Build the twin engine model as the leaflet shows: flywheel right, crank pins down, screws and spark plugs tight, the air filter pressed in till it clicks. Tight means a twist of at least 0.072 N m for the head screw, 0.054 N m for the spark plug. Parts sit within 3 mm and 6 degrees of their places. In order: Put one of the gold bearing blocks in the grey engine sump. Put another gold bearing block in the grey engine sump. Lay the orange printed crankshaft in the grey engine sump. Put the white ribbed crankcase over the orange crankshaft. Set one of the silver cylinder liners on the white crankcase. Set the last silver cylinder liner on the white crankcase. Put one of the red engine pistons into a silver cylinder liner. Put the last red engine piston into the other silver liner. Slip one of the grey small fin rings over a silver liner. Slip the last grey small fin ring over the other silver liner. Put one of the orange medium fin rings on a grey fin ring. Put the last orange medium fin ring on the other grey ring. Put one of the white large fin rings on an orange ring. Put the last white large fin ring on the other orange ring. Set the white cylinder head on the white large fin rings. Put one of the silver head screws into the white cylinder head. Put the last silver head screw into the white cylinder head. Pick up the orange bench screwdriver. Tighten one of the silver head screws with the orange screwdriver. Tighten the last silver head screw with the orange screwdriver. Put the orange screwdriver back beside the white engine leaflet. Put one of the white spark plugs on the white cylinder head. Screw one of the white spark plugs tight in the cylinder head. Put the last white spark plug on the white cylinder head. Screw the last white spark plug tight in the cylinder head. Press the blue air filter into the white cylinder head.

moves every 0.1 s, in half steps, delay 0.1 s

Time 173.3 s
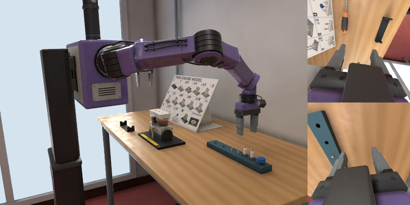C511 R593588504500600500590500543064e540500448 L484549611500600500410500457066e407496645

B468500500
B455500500
B452500500
B458500500
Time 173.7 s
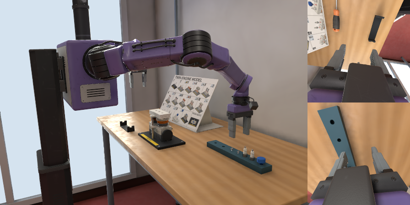C511 R578588497500600500590500543064e526500440 L469548604500600500410500457066e392496638

B472500500
hold
hold
hold
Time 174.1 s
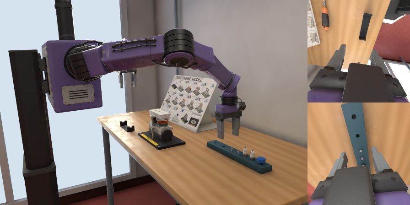C511 R572588494500600500590500543064e519500437 L462548601500600500410500457066e386496635

hold
hold
hold
hold
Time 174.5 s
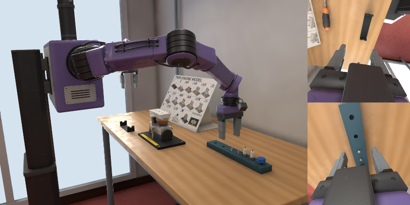C511 R572588494500600500590500543064e520500437 L462548601500600501410500457066e386496635

hold
R504514495500500500460
R503526489500500500460
R503544485500500500475
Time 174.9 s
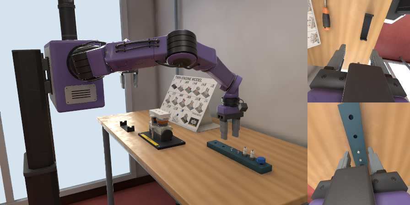C511 R573590493500600500590500543024e520500437 L463548601500600500410500457066e386496635

R504554486
R504552491
R502540496
R500522500
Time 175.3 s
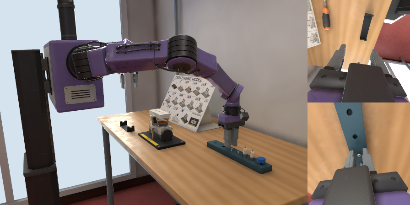C511 R573598491500600500590500543022e520504439 L463549601500600500410500457066e386496635

hold
hold
hold
hold
R502500499500500500478 L500500500500500500486
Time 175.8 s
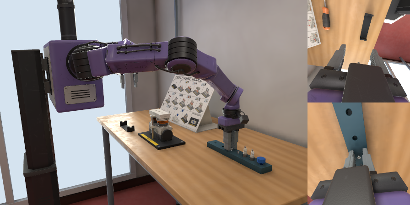C511 R573599491500600500590500543022e520505439 L463548601500600500410500457066e386496635

hold
hold
hold
R500496500 L502502499500496500500
R500476500 L510508501500480500500
